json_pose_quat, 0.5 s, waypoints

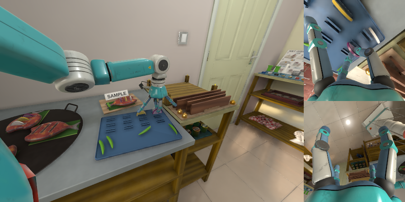R 302 -379 423, 0 0 -100, 0 100 0, 126, tips 0 -73 123, 72 0 123, 0 72 123, -72 0 123. L 520 338 48, 0 0 -100, 55 84 0, 0, tips 0 8 123, 92 0 112, 0 -6 123, -96 0 109. Base. Head 40 27. Camera 146 59 333, 68 57 -45, 64 -77 0
{"right": {"position": [0.302, -0.379, 0.423], "rotation": [0.001, 0.000, -1.000, 0.000], "gripper": 0.126, "thumb": [0.000, -0.073, 0.123], "index": [0.072, 0.000, 0.123], "middle": [0.000, 0.072, 0.123], "ring": [-0.072, 0.000, 0.123]}, "left": {"position": [0.520, 0.338, 0.048], "rotation": [0.002, -0.285, -0.958, 0.000], "gripper": 0.000, "thumb": [0.000, 0.008, 0.123], "index": [0.092, 0.000, 0.112], "middle": [0.000, -0.006, 0.123], "ring": [-0.096, 0.000, 0.109]}, "base": [0.000, 0.000, 0.000], "head": [0.698, 0.471]}

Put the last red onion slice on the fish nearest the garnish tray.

{"right": {"position": [0.301, -0.379, 0.423], "rotation": [0.000, 0.000, -1.000, 0.000]}, "left": {"position": [0.435, 0.402, 0.075], "rotation": [-0.001, -0.469, -0.883, 0.000], "thumb": [0.000, -0.002, 0.118], "index": [0.084, 0.000, 0.118], "middle": [0.000, 0.008, 0.115], "ring": [-0.084, 0.000, 0.117]}}
